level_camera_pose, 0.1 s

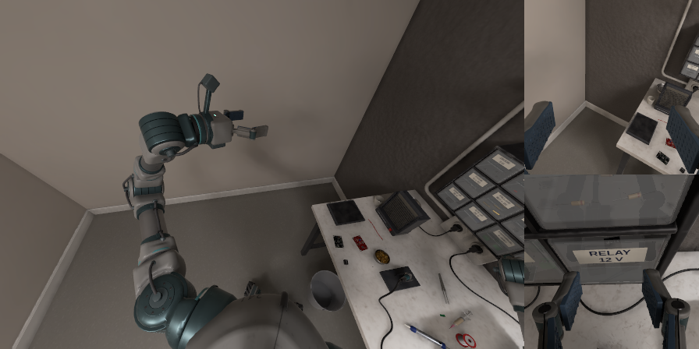R 861 650 133, 80 58 16, 18 2 -98, 55. L -22 262 404, 77 26 58, 61 -7 -79, 96. Base. Camera 906, 0 76 65, 100 0 0
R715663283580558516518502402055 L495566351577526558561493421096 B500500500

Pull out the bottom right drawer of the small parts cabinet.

R711663282580558515517502402050 L495565351577525558561493421096
